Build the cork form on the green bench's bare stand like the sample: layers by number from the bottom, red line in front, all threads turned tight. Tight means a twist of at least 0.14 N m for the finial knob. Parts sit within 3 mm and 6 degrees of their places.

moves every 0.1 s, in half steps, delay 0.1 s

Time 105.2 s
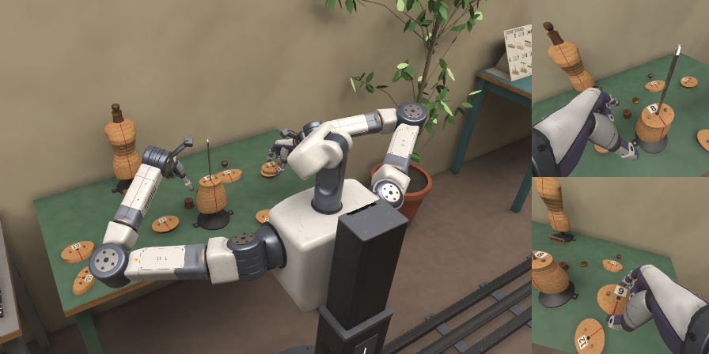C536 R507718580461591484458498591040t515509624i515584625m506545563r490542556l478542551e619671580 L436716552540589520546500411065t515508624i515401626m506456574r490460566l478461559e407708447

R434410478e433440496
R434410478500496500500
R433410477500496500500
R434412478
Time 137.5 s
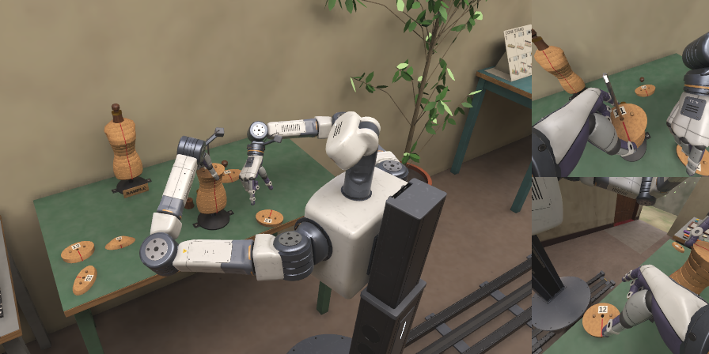C536 R500742563535591476446499416065t515492624i515602625m506544574r490540566l478539560e574700610 L456714562537590521552499415053t516499625i515407626m506455562r490457556l478458551e436708457

R520548499500468500500 L496490498t500507500i500493500m500501503r500501502l500501501
R521550501500466500500 L491478495m500501506r500500504l501503503
R518546501500470500500 L478464485r500501504l500501504
R517540499500472500500 L461454477m500500506l501501503
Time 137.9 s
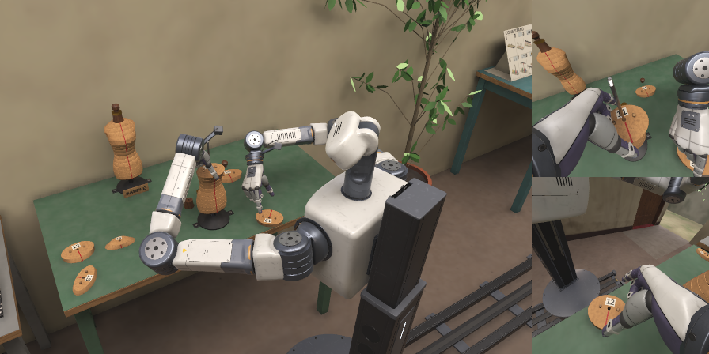C536 R505753563540591485468498405065t515492624i515602625m506544574r490540566l478539560e570706608 L453709560537590521552499415063t515506625i515400625m506456568r490458560l478460554e436706457

R513530500500480500500 L439458464500496500500m500500506r500503504l501500506
R510522500500486500500 L421470455500492500500t500501500m500500505r500502504
R504512499500492500500 L414488453498480501500m500500503r500501504
L418502460498470501500
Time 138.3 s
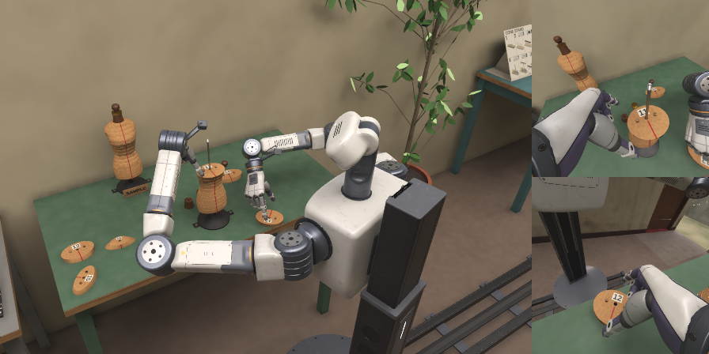C536 R507757563541591489477498403065t515492624i515602625m506544574r490540566l478539560e569708607 L440704552535591523557499418064t515507625i515400625m506456573r490460564l479461559e435704450

R500500500 L423510467498466501500m500500501r500500502
L430512473500468500500
L447508481500474500500
L464506487498480501500
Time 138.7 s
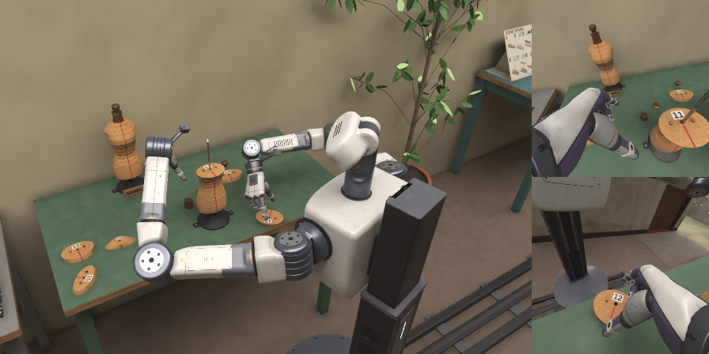C536 R507757563541591489477498403065t515492624i515602625m506544574r490540566l478539560e569708607 L424706547529591530575498434064t515507625i515400625m506456574r490460566l479460559e435704444

L482502494
hold
L500500500
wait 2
R500520500 Le500510503
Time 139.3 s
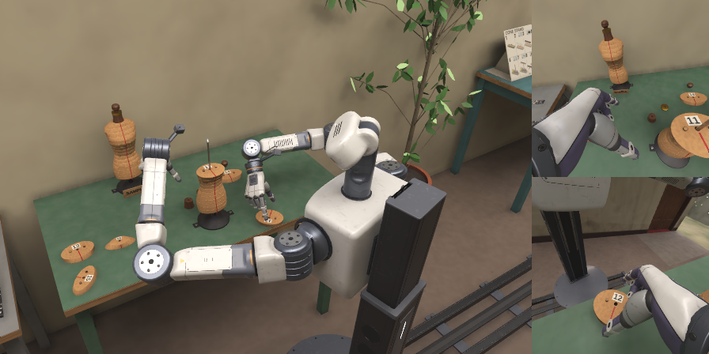C536 R507757563541591489477498403065t515492624i515602625m506544574r490540566l478539560e569708607 L423706546528591531577498436064t515507625i515400625m506456574r490460566l479460559e435704444

R500538500
R500544500
R498538501
R500532500
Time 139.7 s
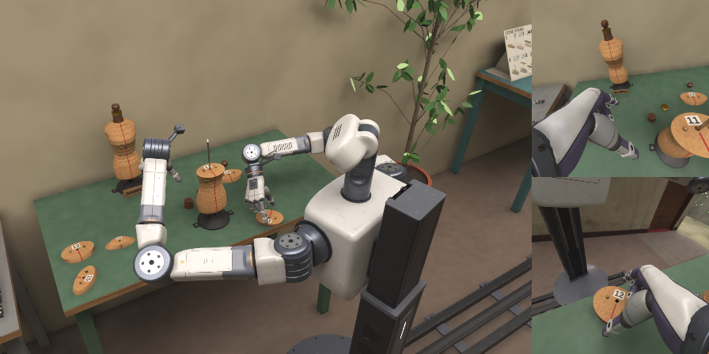C536 R507764563541591489477498403065t515492624i515602625m506544574r490540566l478539560e568713607 L423706546528591530576498436064t515507625i515400625m506456574r490460566l479460559e435705444

R500522500
R500512500
hold
hold
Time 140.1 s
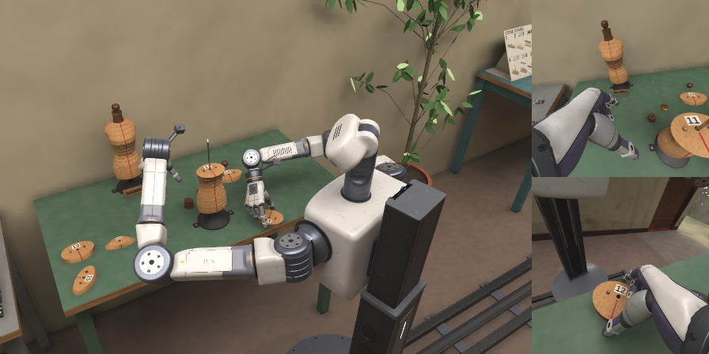C536 R507767563541591489477498403065t515492624i515602625m506544574r490540566l478539560e568715606 L423706546528591530576498436064t515507625i515400625m506456574r490460566l479460559e435705444

hold
R500500500t500512500i500487500
hold
Rt500510500i500490500
Rt500499500i500500501
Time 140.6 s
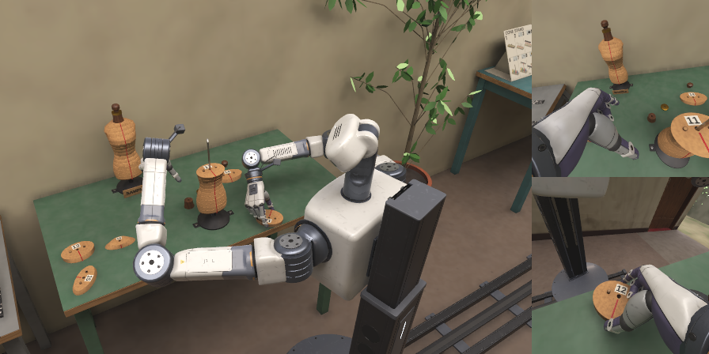C536 R507767563541591489477498403053t515500624i515592625m506544574r490540566l478539560e568715606 L423706546528591530576498436064t515507625i515400625m506456574r490460566l479460559e435705444

Rt501505501i501493501m500500499r500500499l501500499
Rt501511501i501487501m500500497r500500497l501500497
R500494500t500514501i501486500
R500486500t500516501i501486500m500500497r500500497l501500497
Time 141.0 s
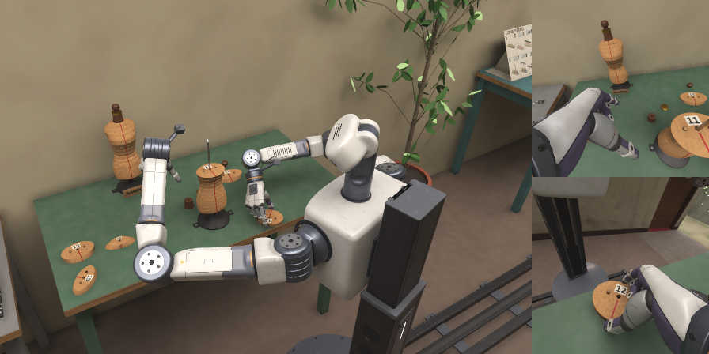C536 R507767563541591489477498403052t515500625i515590626m506544571r490540564l479539557e568715606 L423706546528591530576498436064t515507625i515400625m506456574r490460566l479460559e435705444

R500470500m500500497r500500497l501500497
R497452500500504500500m500500497e505472506
R492440496500512500500i500486500m500500497r500500497l500500498
R485434494500524500500m500500497r500500497l500500498
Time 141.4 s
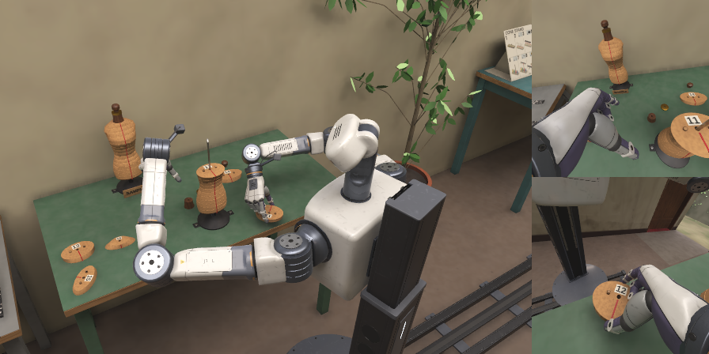C536 R506758563540591488473499404052t515500625i515591626m506544568r490540560l479539555e569710607 L423706546528591530576498436064t515507625i515400625m506456574r490460566l479460559e435705444

R481436492497534500500
R479436493497538500500m500500497r500501498l500501498
R479438493500540500500e523468510
R478436492500540500500e526462510
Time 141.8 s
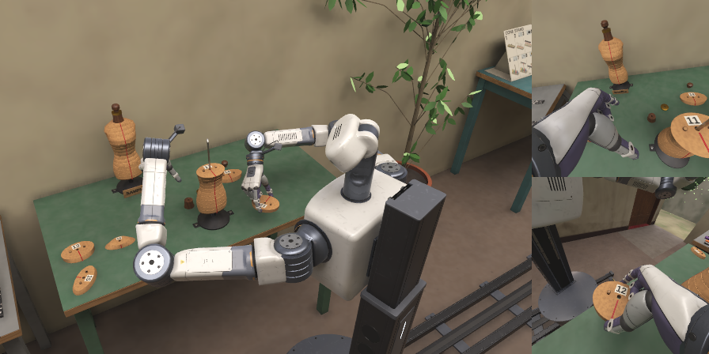C536 R501744561535591476447498415053t515500625i515591625m506544564r491541558l479540552e573705609 L423706546528591530576498436064t515507625i515400625m506456574r490460566l479460559e435705444

R480438491500538500500t501516501m500501498r499501499l500501499
R480440491500538500500
R478438492500540500500
R480438491500540500500r500501499l500501499
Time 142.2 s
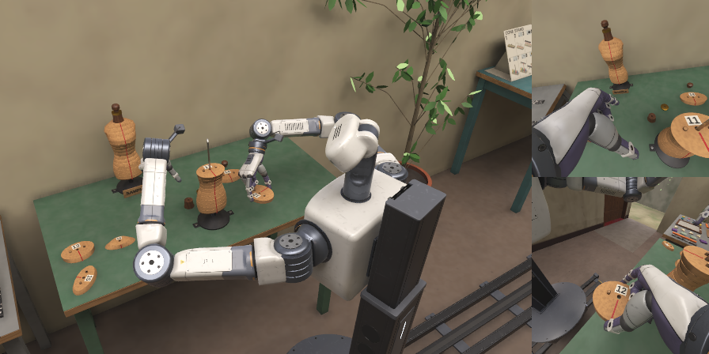C536 R497731559528591468426498433053t515500625i515591625m506545563r490542557l478541551e578698611 L423706546528591530576498436064t515507625i515400625m506456574r490460566l479460559e435705444

R480436491500538500500e520456502
R480438491500538500500
R480440491498538501500
R481440492498538501500
